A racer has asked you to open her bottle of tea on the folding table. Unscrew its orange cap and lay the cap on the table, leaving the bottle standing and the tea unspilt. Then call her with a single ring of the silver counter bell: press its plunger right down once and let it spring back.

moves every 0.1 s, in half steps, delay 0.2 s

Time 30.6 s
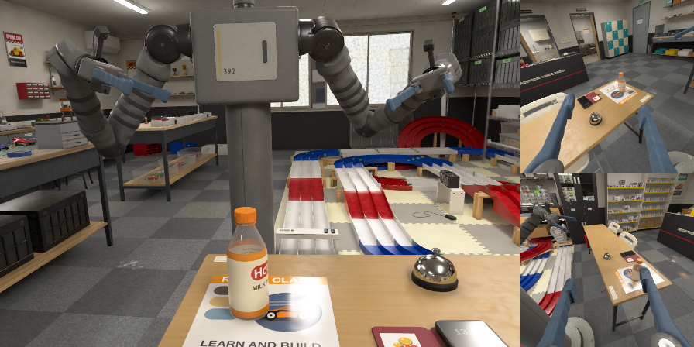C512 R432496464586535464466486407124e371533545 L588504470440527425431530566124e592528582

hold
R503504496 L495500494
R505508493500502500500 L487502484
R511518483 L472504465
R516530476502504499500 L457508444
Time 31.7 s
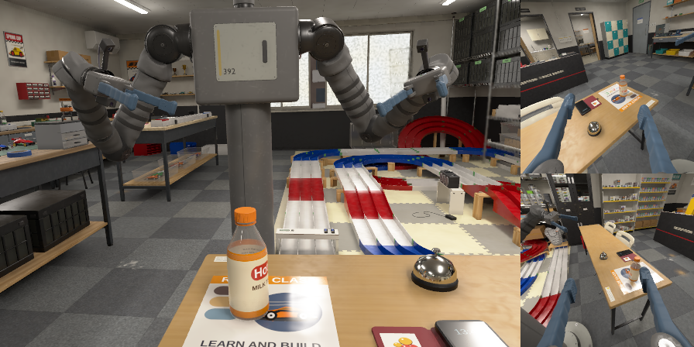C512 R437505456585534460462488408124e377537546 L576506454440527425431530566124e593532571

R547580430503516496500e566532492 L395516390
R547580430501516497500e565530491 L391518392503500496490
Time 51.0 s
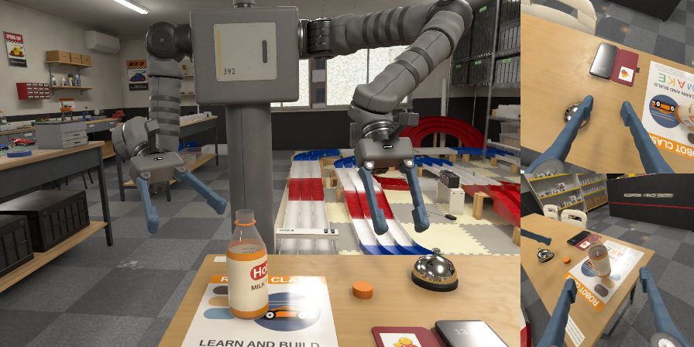C512 R462553406556550434423500436124e417549527 L555559398503580441400500495056e609460479

L566520517497544499500e551520575
L549524511497538499496e531514551
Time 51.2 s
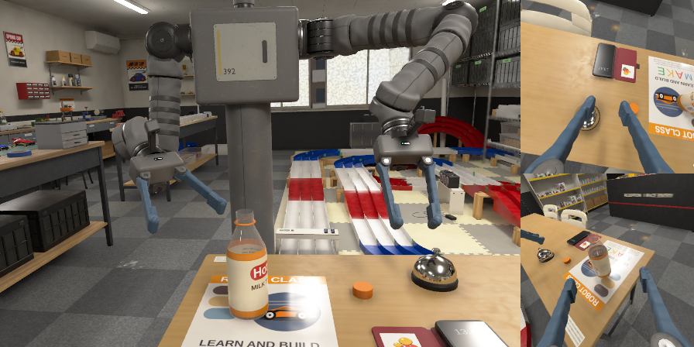C512 R462553406556550434423500436124e417549527 L562558400495580440400499508048e617461488

L531528507498526501500
L519526501
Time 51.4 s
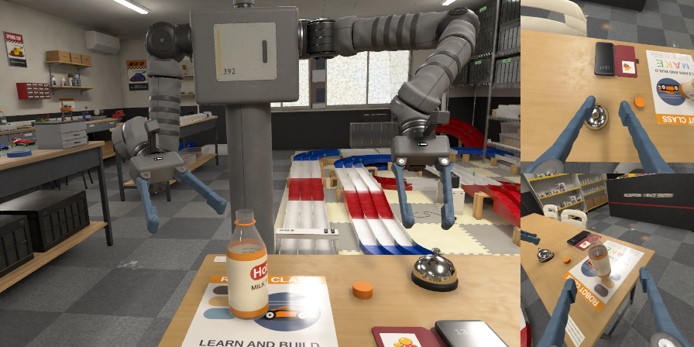C512 R462553406556550434423500436124e417549527 L568559402487580441402500521048e622463495

L510520502
hold
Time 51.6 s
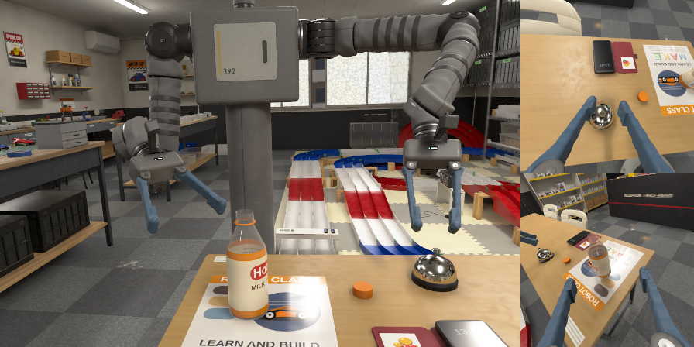C512 R461553406556550434423500436124e417549527 L571561403482579442404500530044e624464497

hold
hold
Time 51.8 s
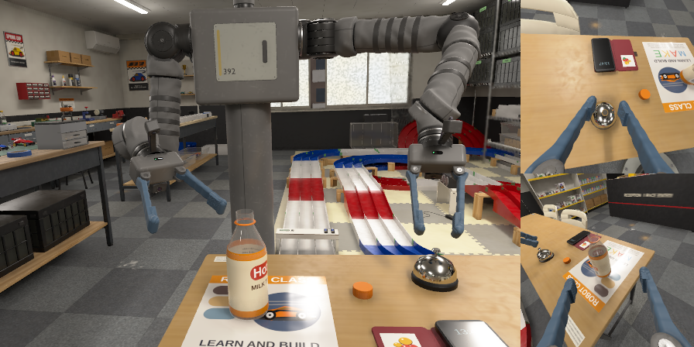C512 R462553406556550433423500436124e417549527 L572563403480579442405500532044e624465498

hold
L500504500500500500460
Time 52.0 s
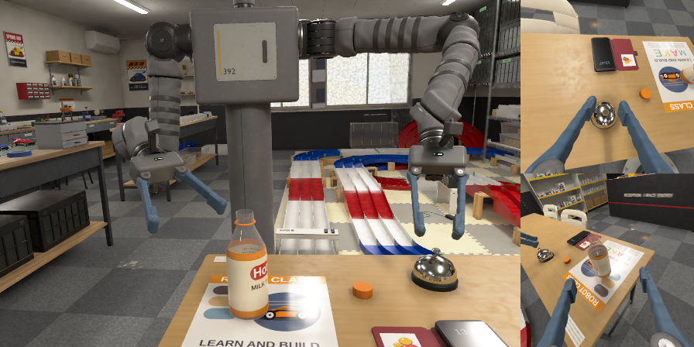C512 R462553406556550433423500436124e417549527 L572564403480579442405500532044e624465498

L500508500500500500460
L500512500500500500460
L500512500500500500463
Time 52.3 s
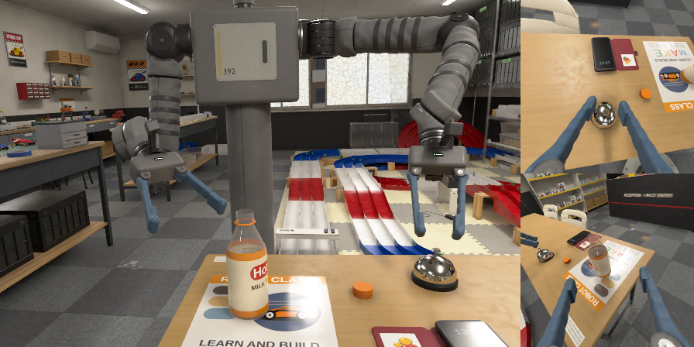C512 R462553406556550433423500436124e417549527 L572564403480579442405500532044e624465498

L500514500
L499514498
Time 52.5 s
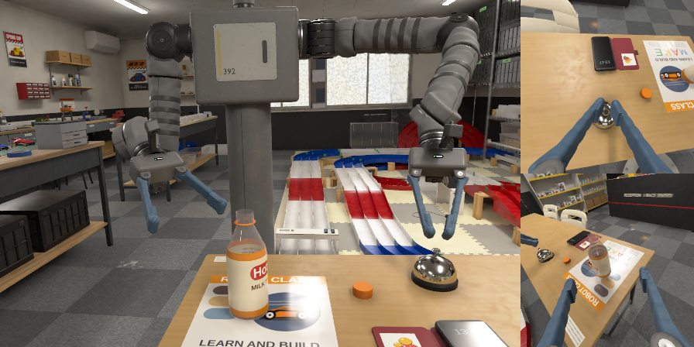C512 R462553406556550433423500436124e417549527 L572565403480579442405500532000e624466498

L499514498
L500516500
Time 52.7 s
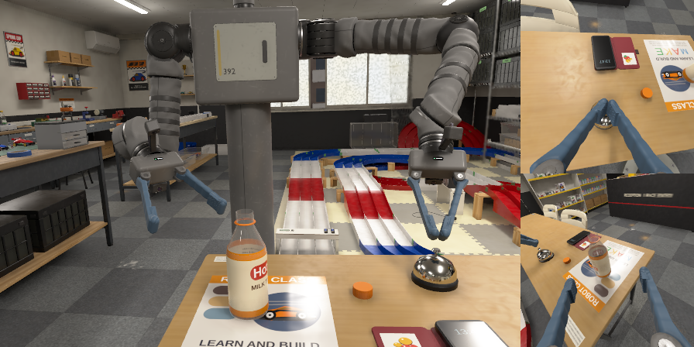C512 R462553406556550433423500436124e417549527 L572566403480579442405500532000e624466497

L500516500
L501516502
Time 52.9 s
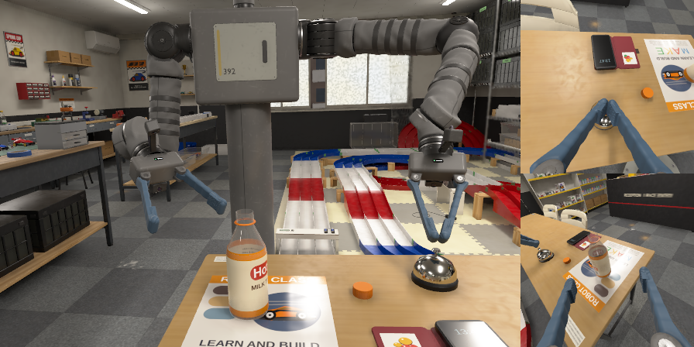C512 R462553406556550433423500436124e417549527 L572567403480579442405500532000e623467497

L500514500
L500514500
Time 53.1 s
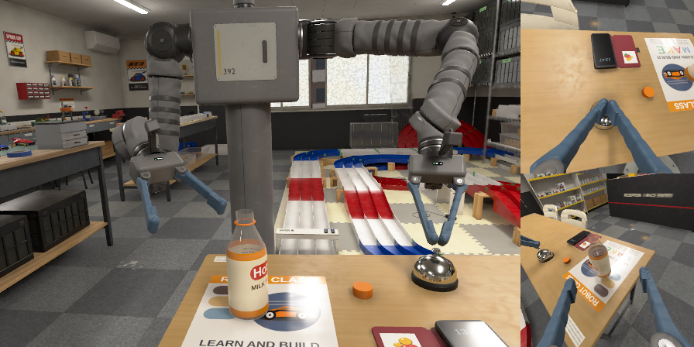C512 R462553406556550433423500436124e417549527 L572568403480579442405500532000e623468497

L500514500
L500514500
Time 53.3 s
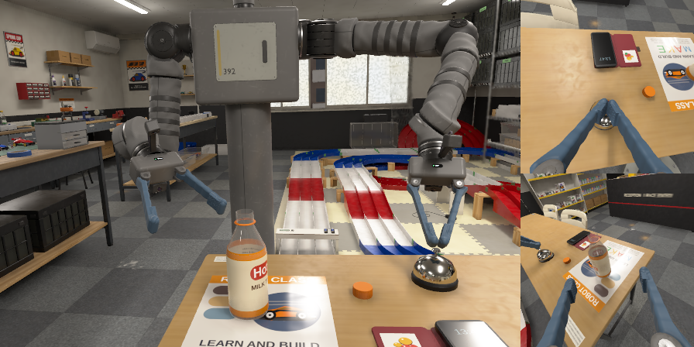C512 R462553406556550433423500436124e417549527 L572570403480579442405500532000e623469497

L500514500
L500514500
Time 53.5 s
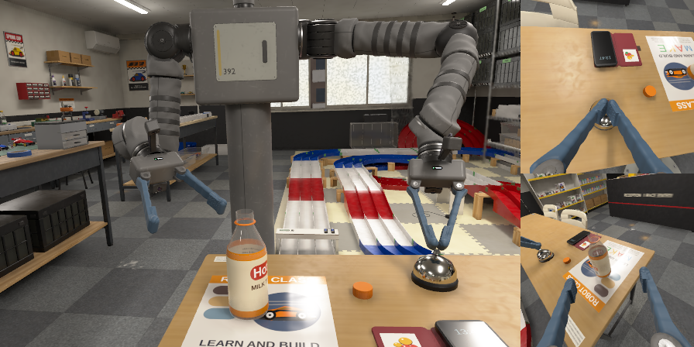C512 R462553406556550433423500436124e417549527 L572571403480579442405500532000e623469497

L500500500
hold
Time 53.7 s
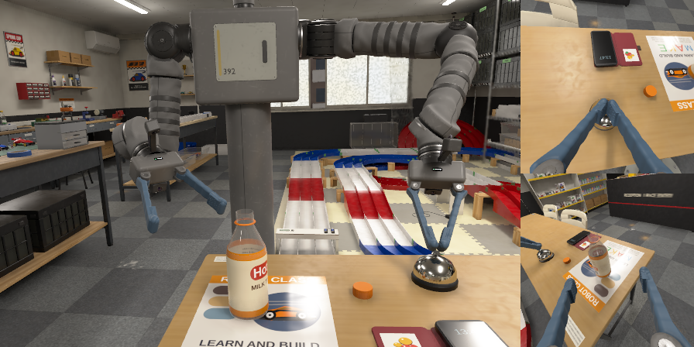C512 R462553406556550433423500436124e417549527 L572571403480579442405500532000e623470497

hold
hold
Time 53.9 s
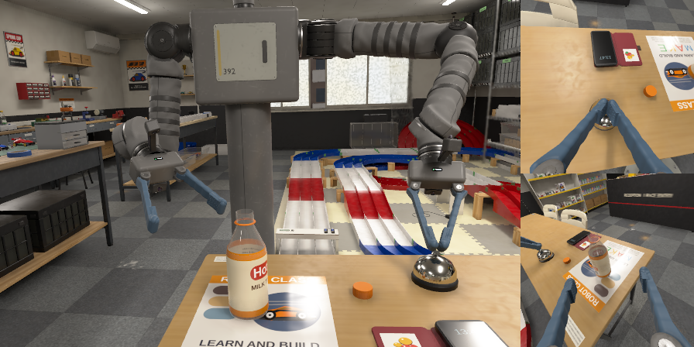C512 R462553406556550433423500436124e417549527 L572571403480579442405500532000e623470497

hold
hold
L500488500
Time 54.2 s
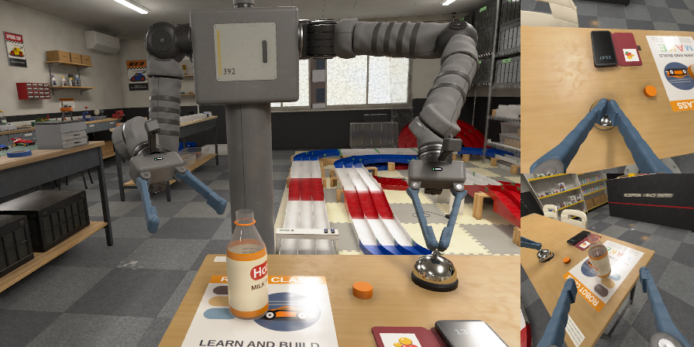C512 R461553406556550433423500436124e417549527 L572571403480579442405500532000e623470497

L500474500
L500454500
L500444500
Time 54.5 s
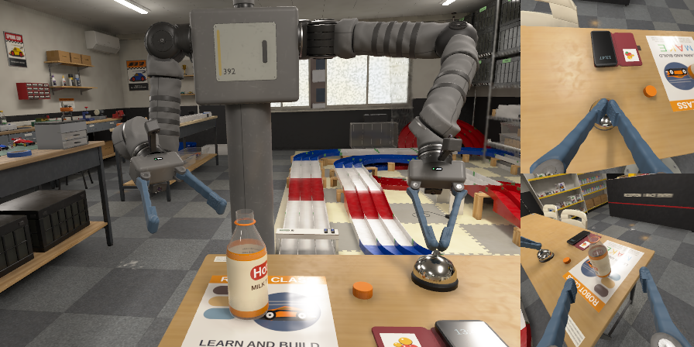C512 R461553406556550433423500436124e417549527 L572571403480579442405500532000e623470497

L500454500
hold
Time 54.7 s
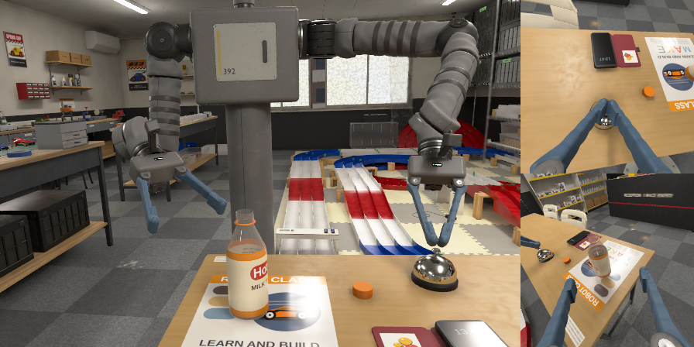C512 R462553406556550434423500436124e417549527 L572568403480579442405500532000e623468497

hold
hold
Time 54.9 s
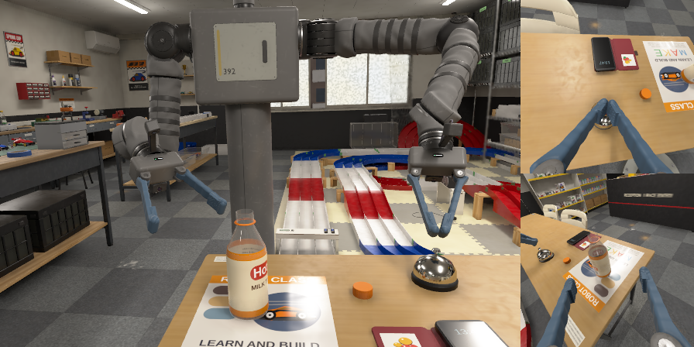C512 R462553406556550434423500436124e417549527 L572563403480579442405500532000e624466499

hold
hold
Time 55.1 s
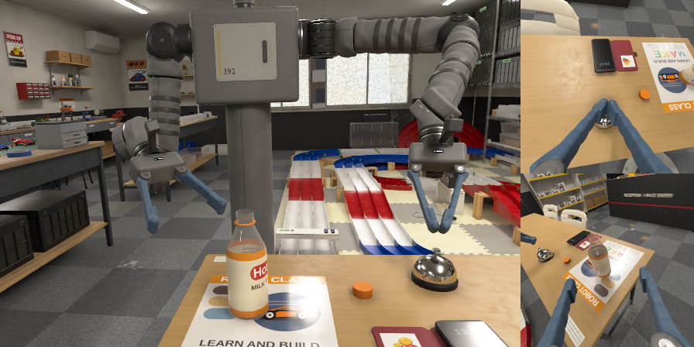C512 R462553406556550434423500436124e417549527 L572562403480579442405500532000e625465499

L502492504
L503484510500500500523
L509472525
